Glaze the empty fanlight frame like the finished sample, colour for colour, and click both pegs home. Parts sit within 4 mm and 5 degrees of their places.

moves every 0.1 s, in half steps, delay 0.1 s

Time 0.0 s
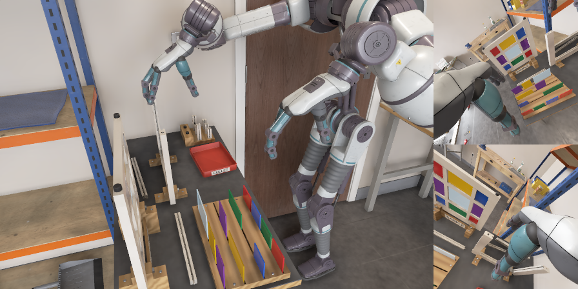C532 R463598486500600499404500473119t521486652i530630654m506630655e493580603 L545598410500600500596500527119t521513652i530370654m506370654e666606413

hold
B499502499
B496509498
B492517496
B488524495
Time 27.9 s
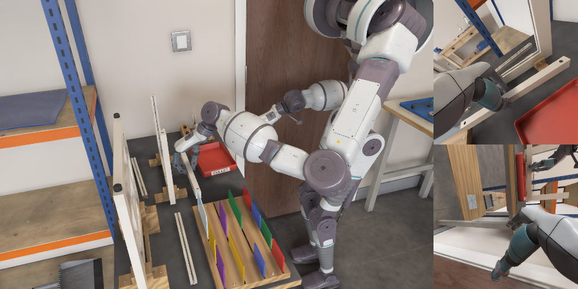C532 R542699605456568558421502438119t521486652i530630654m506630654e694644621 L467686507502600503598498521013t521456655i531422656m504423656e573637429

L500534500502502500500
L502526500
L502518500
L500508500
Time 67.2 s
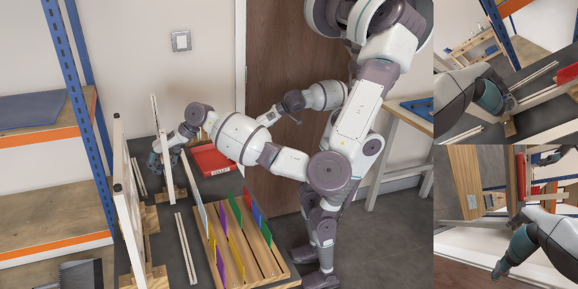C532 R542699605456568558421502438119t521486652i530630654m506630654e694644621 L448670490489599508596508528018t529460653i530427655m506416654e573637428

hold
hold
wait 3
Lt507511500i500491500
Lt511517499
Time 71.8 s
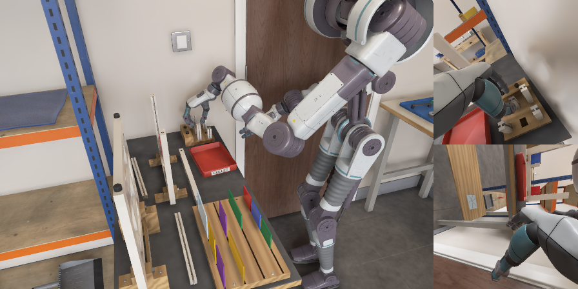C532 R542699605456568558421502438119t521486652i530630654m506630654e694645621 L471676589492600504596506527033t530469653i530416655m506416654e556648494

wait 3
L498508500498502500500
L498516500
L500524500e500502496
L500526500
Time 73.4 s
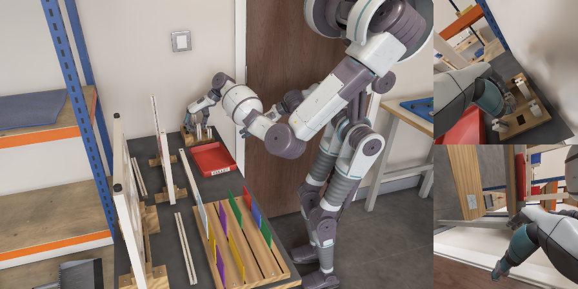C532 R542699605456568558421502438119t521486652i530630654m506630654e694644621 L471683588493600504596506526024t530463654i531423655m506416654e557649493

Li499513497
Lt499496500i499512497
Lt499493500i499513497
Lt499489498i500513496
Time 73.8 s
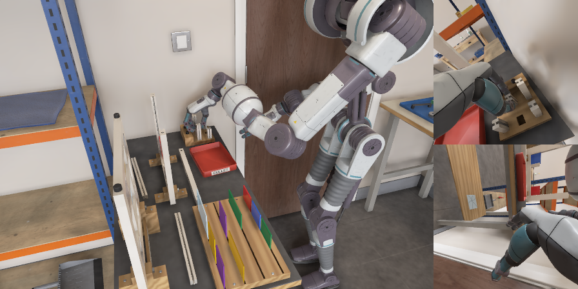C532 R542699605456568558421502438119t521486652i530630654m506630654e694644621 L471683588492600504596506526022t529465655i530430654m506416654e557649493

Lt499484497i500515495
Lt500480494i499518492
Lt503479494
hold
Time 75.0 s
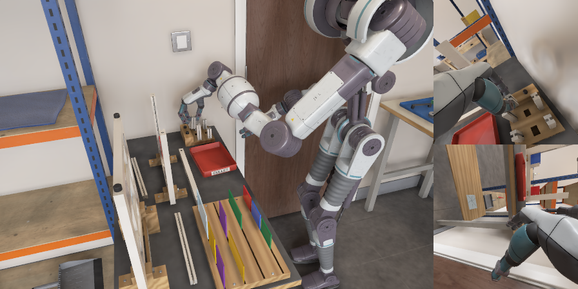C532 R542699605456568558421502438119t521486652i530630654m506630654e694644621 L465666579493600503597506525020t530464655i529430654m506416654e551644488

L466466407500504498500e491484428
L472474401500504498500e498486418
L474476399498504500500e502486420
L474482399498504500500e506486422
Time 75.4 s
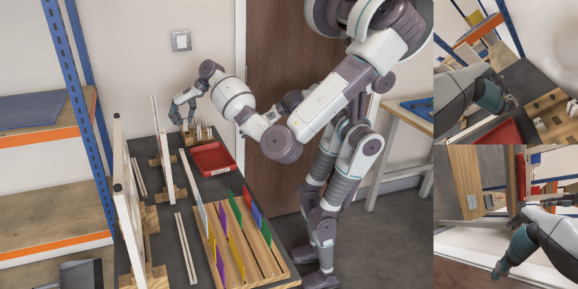C532 R542699605456568558421502438119t521486652i530630654m506630654e694644621 L459660558494600503597506523020t530464655i529430654m506416654e550641471

L470482399498504498500e508484424
L466490401e509482430
L460500403500502498500e511484434
L454512407500502500500e511484442
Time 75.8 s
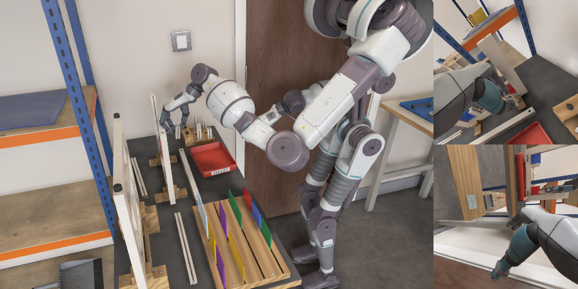C532 R542699605456568558421502438119t521486652i530630654m506630654e694644621 L450658534495600502598505520020t530464655i529430654m506416654e552637456

L452522413
L451526427
L459534445500502500500
L471534473
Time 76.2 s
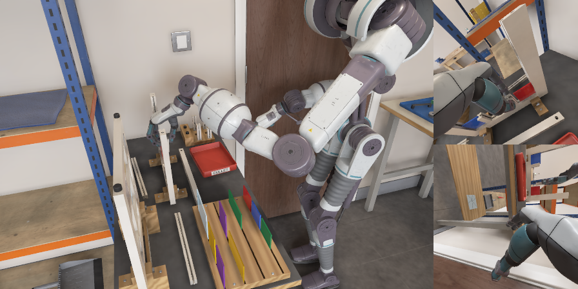C532 R542699605456568558421502438119t521486652i530630654m506630654e694644621 L442663521495600502598504519020t530464655i529430654m506416654e554635448

L482530494
L492520504
L496512504
hold
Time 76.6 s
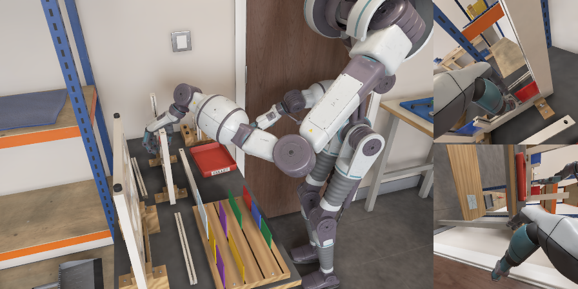C532 R542699605456568558421502438119t521486652i530630654m506630654e694645621 L439667520495600502598505519020t530464655i529430654m506416654e554636449

hold
hold
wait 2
L496506502500496490500
L492510506502494480500
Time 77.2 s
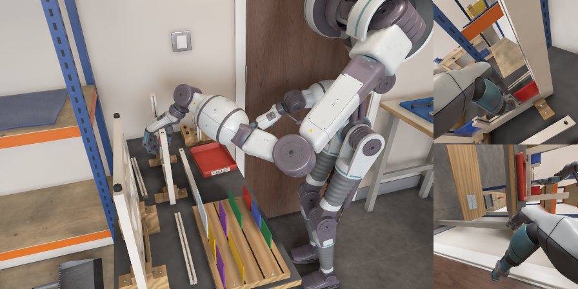C532 R542699605456568558421502438119t521486652i530630654m506630654e694644621 L439668520496600502598504519020t530464655i529430654m506416654e553636451

L492508510502496484500
L496504508
L500504508
L500500506
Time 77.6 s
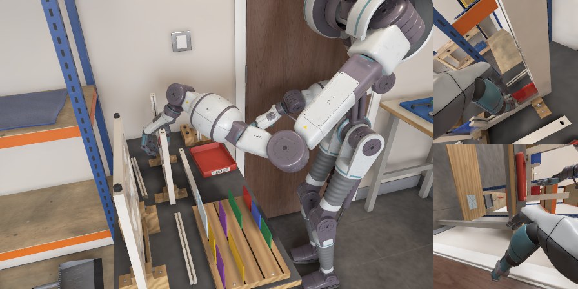C532 R542699605456568558421502438119t521486652i530630654m506630654e694644621 L438670522505600503597495522020t530464655i529430654m506416654e550635454

L498500506
L498500504502500502500
L498502504504500502500
L500502504504500500500
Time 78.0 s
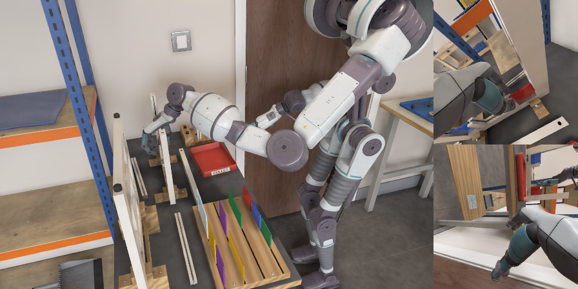C532 R542699605456568558421502438119t521486652i530630654m506630654e694644621 L438670523504600504598496522020t530464655i529430654m506416654e551635455

L500502504504500500500
hold
hold
hold
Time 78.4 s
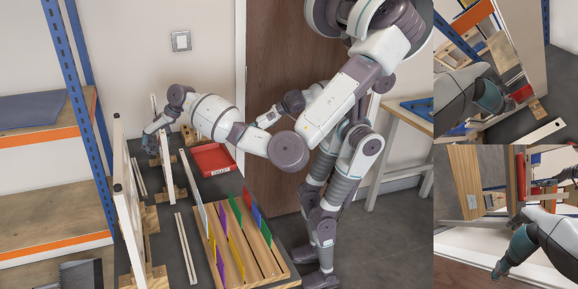C532 R542699605456568558421502438119t521486652i530630654m506630654e694644621 L438670524504600506598495521020t530464655i529430654m506416654e551635455

hold
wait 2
Lt505515499i499491500
Lt508517498
Lt510517498i498491500
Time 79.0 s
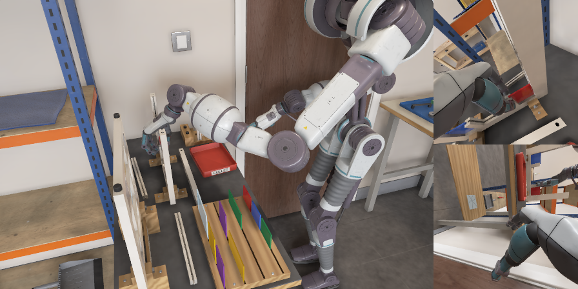C532 R542699605456568558421502438119t521486652i530630654m506630654e694644621 L438670524504600506598495521025t532468654i529429653m506416654e551635455

Lt501507499i500491499
Lt495495500i501493500
Lt492491501i502495501
Lt494491501
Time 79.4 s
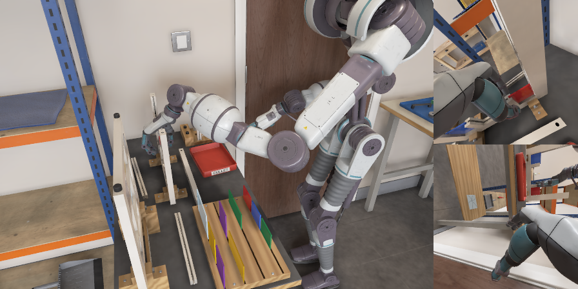C532 R542699605456568558421502438119t521486652i530630654m506630654e694644621 L438670524503600506598495521040t534477653i528417653m506416654e551635455

hold
Lt499497500
hold
hold
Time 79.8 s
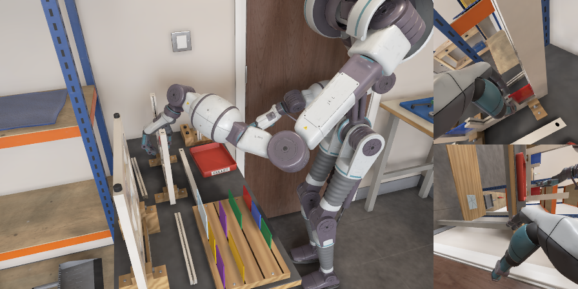C532 R542699605456568558421502438119t521486652i530630654m506630654e694644621 L438670524503600506598495521033t530470654i529416654m506416654e551635455

L500486500e494490494
L500468500
L506446492
L518440482500500500500
L539448463498500502500
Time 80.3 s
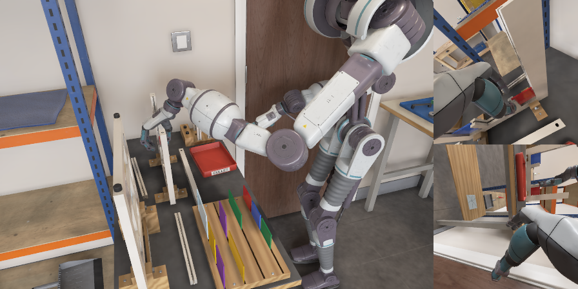C532 R542699605456568558421502438119t521486652i530630654m506630654e694644621 L439662523503600506598495521033t530469654i529416654m506416654e550633452

L557466443498498502500
L571490429498498502500e556508423
L576500426498498502500e566506417
L576506424498498502500
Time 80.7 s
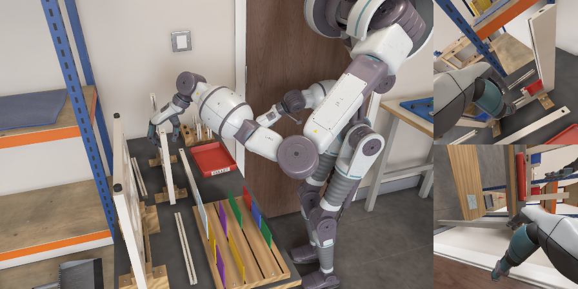C532 R542699605456568558421502438119t521486652i530630654m506630654e694644621 L451656511500600505597499522033t530469654i529416654m506416654e561634437

L576506424496498504500
L578510426
L578508426498500502500
L576506424498498504500e584484422
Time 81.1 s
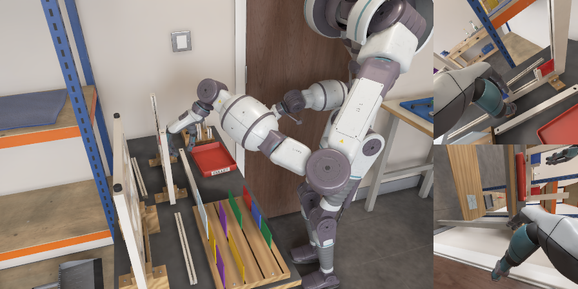C532 R542699605456568558421502438119t521486652i530630654m506630654e694644621 L468657495497600503597502524033t530469654i529416654m506416654e579634421

L578508424496498504500e586476422
L578508424496498502500e590470426
L576504426498498502500e591462430
L576506426498498502500e595454430
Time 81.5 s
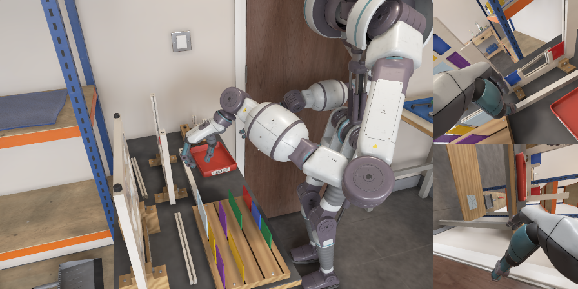C532 R542698605456568558421501438119t521486652i530630654m506630654e694645621 L484658479494600500597506525033t530469654i529416654m506416654e599628405

L576510426498498504500e595444432
L576512426498498504500
L571518429498500502500
L557532443498500502500
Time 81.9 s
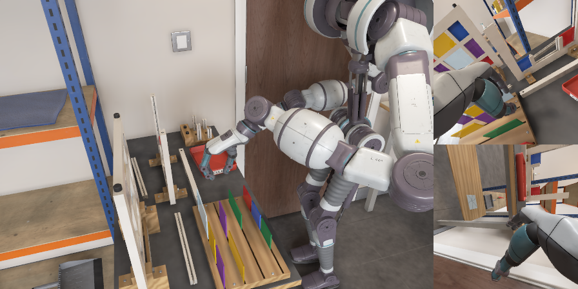C532 R542699605456568558421502438119t521486652i530630654m506630654e694644621 L501661463490600499596510526033t530469654i529416654m506416654e620614391

L541546459
L522548478
L508538492
L500524500
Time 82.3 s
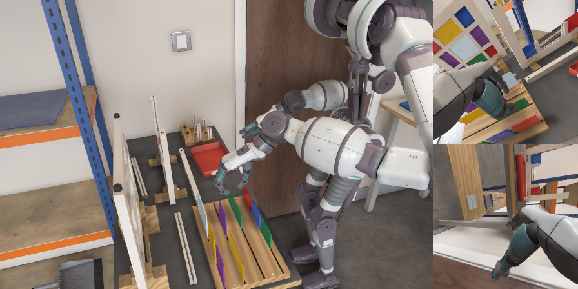C532 R542699605456568558421502438119t521486652i530630654m506630654e694644621 L508670455490599498596510526033t530469654i529416654m506416654e628610388

L500510500
L500504500
hold
hold
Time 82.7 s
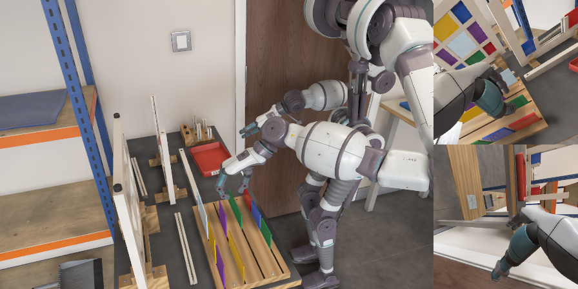C532 R542699605456568558421502438119t521486652i530630654m506630654e694645621 L508672455490599498596510526033t530469654i529416654m506416654e628611388

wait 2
L500508500
L500516500
L500524500
L500528500
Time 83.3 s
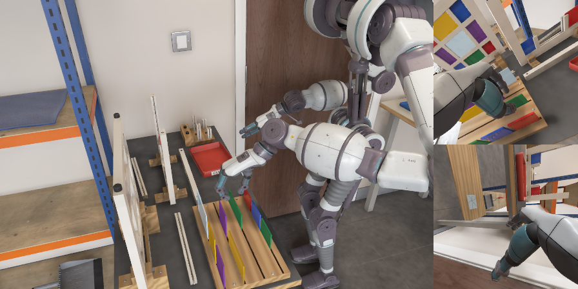C532 R542699605456568558421502438119t521486652i530630654m506630654e694644621 L508674455490599498596510526033t530469654i529416654m506416654e628612389

L500526502
L500520502
hold
hold
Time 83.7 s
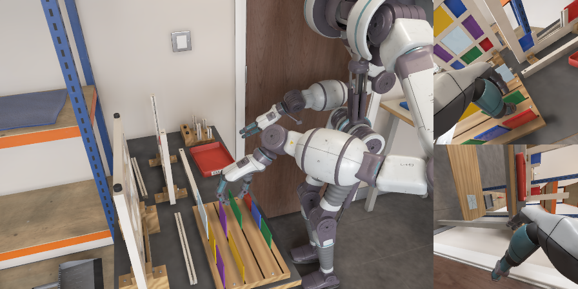C532 R542699605456568558421502438119t521486652i530630654m506630654e694644621 L508679456490599498596510526033t530469654i529416654m506416654e629614390

hold
Lt491484499i501508500m499508501
Lt491481498i501515496
Lt494481497i501516495m500508501
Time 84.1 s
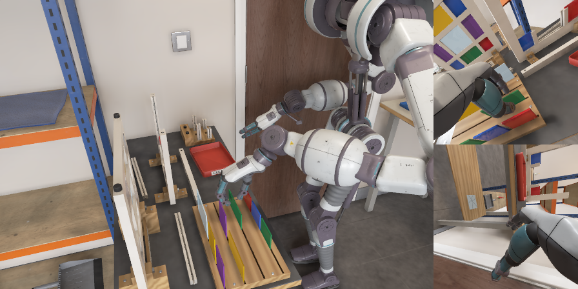C532 R542699605456568558421502438119t521486652i530630654m506630654e694644621 L508679456490599498596510526010t522455653i530427653m505423655e629614390

Lt500485497i500515495m501509500
Lt501489497i499512495m501508499
Lt502483495i499513495
Lt503477492
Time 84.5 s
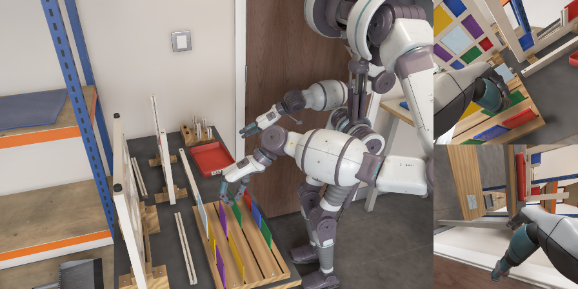C532 R542699605456568558421502438119t521486652i530630654m506630654e694644621 L508679456490599498596510526000t522451652i530431651m506430655e629614390

Lt503475491m500503500
Li499513494m499505499
Lt503478491m499508498
L500502498m500510496
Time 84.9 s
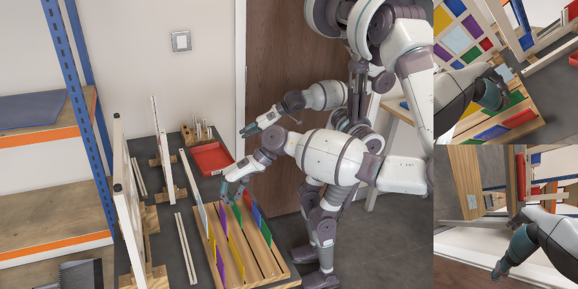C532 R542699605456568558421502438119t521486652i530630654m506630654e694644621 L508679456490599498596510526000t522448652i530430652m505429656e629614390

hold
L500500500
L500486500t504478491m502503497
L498468500m503505496e490484492
L494446506e482482492
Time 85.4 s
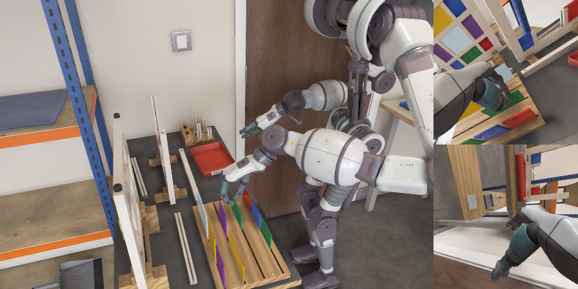C532 R542699605456568558421502438119t521486652i530630654m506630654e694644621 L508677455490599498596510526000t522448652i530430652m506429656e628613389

L488436518m501509495e476492498
L471436539m499512494e454524519
L455444561m498513494e431552537
L444450573500500498500e413564552
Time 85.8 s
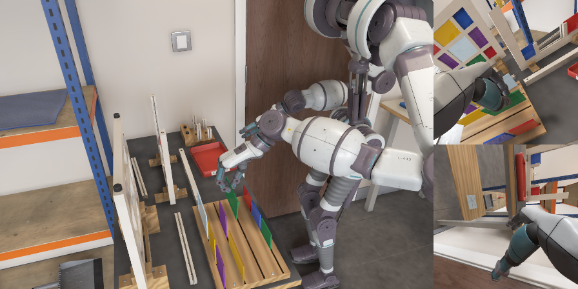C532 R542698605456568558421502438119t521486652i530630654m506630654e694644621 L504664461490599498596510526000t523448653i530430651m507430654e619617392

L438450577e403560558
L434452577500502498500
L432458577
L426460573498502498500
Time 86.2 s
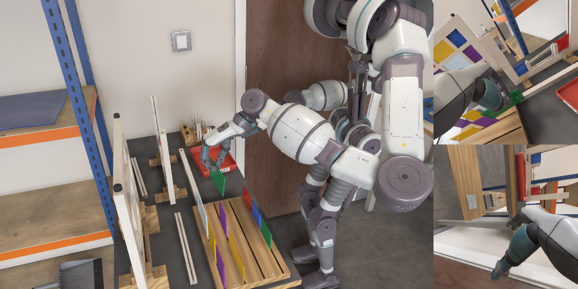C532 R542699605456568558421502439119t521486652i530630654m506630654e694645621 L490654477491600498596509525000t523449653i530430651m504432654e597628405

L422468572
L421474570500502498500e399514572
L419474568500502498500e403504570
L417474568500502498500e406498572
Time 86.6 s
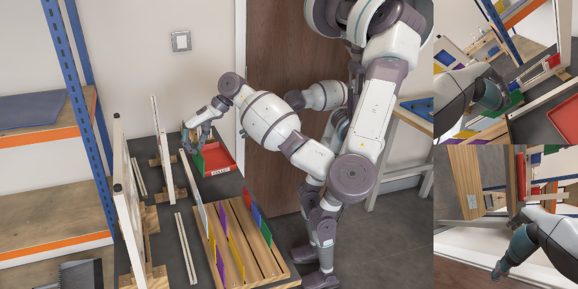C532 R542699605456568558421502439119t521486652i530630654m506630654e694645621 L474647492493600498597507524000t523449653i530430651m504432654e575632421

L417476568500502498500e412492574
L417480568502502498500e418488574
L417486566502502498500
L423502558500504496500
